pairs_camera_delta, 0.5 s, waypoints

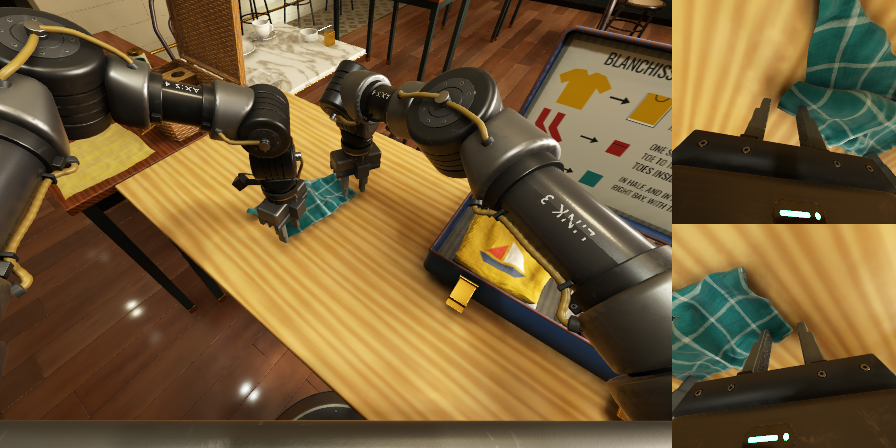R 45 -91 746, 0 61 79, 93 -29 22, 37. L -107 14 661, 0 61 79, 45 -70 55, 37. Base. Head 0 52. Camera 555, 0 -61 -79

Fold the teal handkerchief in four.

R: position x=-1 y=+6 z=+8 | L: position x=+0 y=+7 z=+8 | base forward=+0 left=+0 turn_left=+0.0
